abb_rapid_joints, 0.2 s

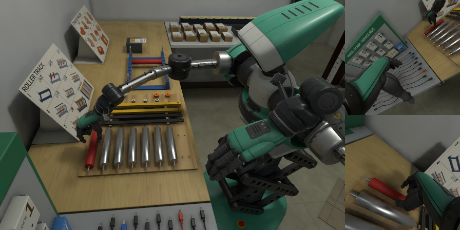R joints 106 8 -92 42 65 -64 51, 768 -69 65, 0 1 -100, 99 -17 0, 22, tips 15 21 125, 15 73 126, 6 43 74, -10 40 66, -22 39 60. L joints 132 88 -71 118 99 -96 23, 419 344 302, 0 0 -100, -99 17 0, 96, tips 15 12 123, 21 -106 124, 4 -106 125, -13 -107 122, -28 -104 102. Torso joints 147. Base. Camera 665 630 710, -24 -75 -62, -96 27 4
T_ROB_R: MoveAbsJ [106.2,7.7,-91.8,42.5,64.7,-64.1,51.1], vmax, fine, tool0;
T_ROB_R: g_MoveTo 21.7;
T_ROB_R: Set_thumb [15.3,21.3,124.7];
T_ROB_R: Set_index [15.5,72.8,126.1];
T_ROB_R: Set_middle [6.4,43.2,74.1];
T_ROB_R: Set_ring [-9.8,40.0,66.1];
T_ROB_R: Set_little [-21.6,38.7,59.9];
T_ROB_L: MoveAbsJ [131.9,87.8,-70.7,117.6,99.1,-96.1,22.9], vmax, fine, tool0;
T_ROB_L: g_MoveTo 96.0;
T_ROB_L: Set_thumb [15.1,12.0,123.1];
T_ROB_L: Set_index [21.1,-105.7,124.2];
T_ROB_L: Set_middle [4.0,-106.2,125.3];
T_ROB_L: Set_ring [-12.5,-106.9,121.5];
T_ROB_L: Set_little [-28.1,-104.4,102.2];
Set_torso [146.9];
Set_base [0.0,0.0,0.0];

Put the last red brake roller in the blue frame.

T_ROB_R: MoveAbsJ [104.4,7.2,-92.2,42.1,63.4,-62.7,52.3], vmax, fine, tool0;
T_ROB_R: Set_thumb [15.3,21.4,124.7];
T_ROB_R: Set_index [15.5,71.9,126.0];
T_ROB_R: Set_middle [6.4,43.3,74.3];
T_ROB_R: Set_ring [-9.9,40.1,65.7];
T_ROB_R: Set_little [-21.2,39.2,59.6];
Set_base [0.1,0.2,0.0];
